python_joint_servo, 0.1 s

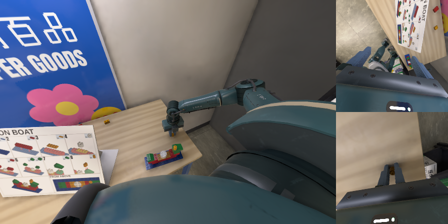R joints 65 56 -96 102 -111 67 66, 410 -277 12, 1 -1 -100, -25 -97 0, 15. L joints 152 50 -113 97 131 -112 87, 355 269 522, 0 1 -100, 65 -76 -1, 110. Torso joints 449. Base. Head -33 45. Camera 98 -44 580, 60 -39 -70, -54 -84 0
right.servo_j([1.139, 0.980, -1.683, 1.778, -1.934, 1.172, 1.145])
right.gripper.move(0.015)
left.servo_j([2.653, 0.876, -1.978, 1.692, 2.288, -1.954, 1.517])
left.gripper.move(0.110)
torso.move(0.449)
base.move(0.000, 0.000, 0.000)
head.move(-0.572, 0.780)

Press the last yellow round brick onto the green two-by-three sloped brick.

right.servo_j([1.207, 1.016, -1.689, 1.857, -1.903, 1.234, 1.173])
right.gripper.move(0.000)
left.servo_j([2.652, 0.880, -1.979, 1.697, 2.287, -1.952, 1.518])
torso.move(0.451)
head.move(-0.570, 0.779)
